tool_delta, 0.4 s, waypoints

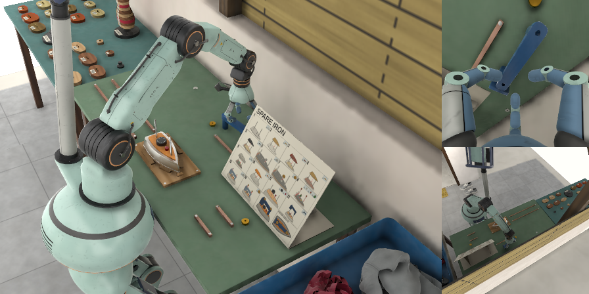R 72 1155 1593, 0 100 0, 76 0 65, 48, tips 0 -32 133, 27 16 133, -28 16 132. Base. Camera 1246, 0 63 78, 100 0 0

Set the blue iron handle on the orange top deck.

R500498545499499502501t500500500i500500500m500500500 B500500500
